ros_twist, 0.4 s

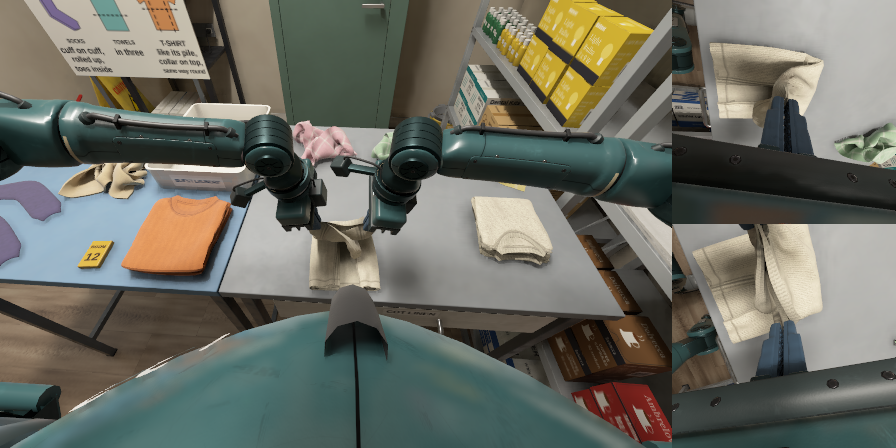R 437 -44 944, 20 18 -96, 98 -1 20, 2. L 437 63 942, 20 -20 -96, 98 2 20, 4. Base. Head 3 51. Camera 102 4 1351, 63 3 -78, 5 -100 0

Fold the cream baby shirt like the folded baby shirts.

right_twist: {linear: {x: 0.000, y: 0.000, z: 0.000}, angular: {x: 0.00, y: 0.00, z: 0.00}}
right_gripper: {position: 0.002}
left_twist: {linear: {x: 0.000, y: 0.000, z: 0.000}, angular: {x: 0.00, y: 0.00, z: 0.00}}
left_gripper: {position: 0.000}
cmd_vel: {linear: {x: 0.008, y: 0.000}, angular: {z: 0.000}}
head: {pan: 0.00, tilt: 0.00}
